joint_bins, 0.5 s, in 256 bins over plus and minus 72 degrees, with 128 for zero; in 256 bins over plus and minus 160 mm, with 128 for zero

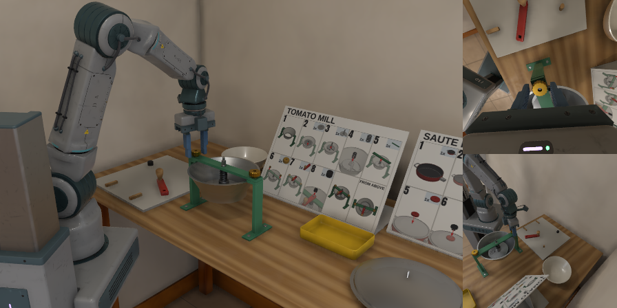R joints -90 -16 -119 115 -16 58 117, 382 -249 182, 0 -1 -100, 66 -75 1, 42. Torso joints 429. Camera -849 -505 656, 93 11 -36, 12 -99 0

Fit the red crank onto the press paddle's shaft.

128 136 134 124 136 136 133 98 128
